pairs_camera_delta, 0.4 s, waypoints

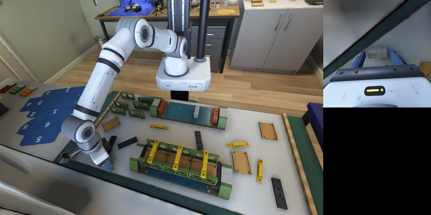R -222 218 605, 10 69 72, -65 -50 57, 69. Camera 599, -10 -69 -72

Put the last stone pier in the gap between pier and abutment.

position x=+0 y=+3 z=+4 rotation rx=+0.0 ry=-0.1 rz=+0.8
